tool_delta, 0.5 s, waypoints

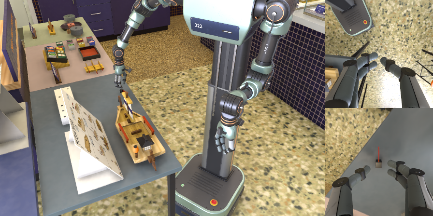R -288 956 1571, -1 100 -2, -36 -2 -93, 39, tips 0 -28 145, 12 27 147, -12 27 146. L 237 830 828, -1 100 0, 46 0 -89, 5, tips 0 12 146, 12 -10 146, -12 -11 146. Base. Camera 1024, -1 59 81, 100 2 0

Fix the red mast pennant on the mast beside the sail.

R497500532499499499499t500500500i500500500m500500500 L500500500t500500500i500500500m500501500 B500500500
